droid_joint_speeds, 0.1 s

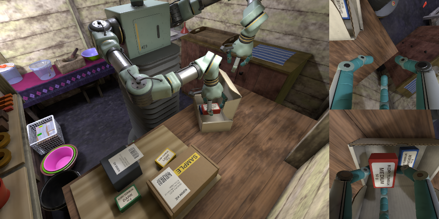R joints 73 9 -79 92 101 -106 -1, 503 61 917, 12 16 -98, -42 90 10, 52, tips 0 -36 146, 30 16 146, -28 16 146. L joints 120 39 -128 105 145 -104 81, 439 287 1035, -22 22 -95, -97 6 24, 57, tips 0 37 147, 31 -18 146, -32 -18 146. Torso joints 397. Base. Camera 809 -439 1435, -60 42 -68, 62 78 -6

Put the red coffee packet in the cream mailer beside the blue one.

[-0.28, -0.07, -0.03, -0.24, -0.38, 0.23, -0.28, 0.74, 0.000, 0.000, 0.000, 0.000, 0.000, 0.000, 0.000, 0.000, 0.000, 0.00, 0.00, 0.00, 0.00, 0.00, 0.00, 0.00, 0.60, 0.000, 0.000, 0.000, 0.000, 0.000, 0.000, 0.000, 0.000, 0.000, 0.000, 0.000, 0.000, 0.00]
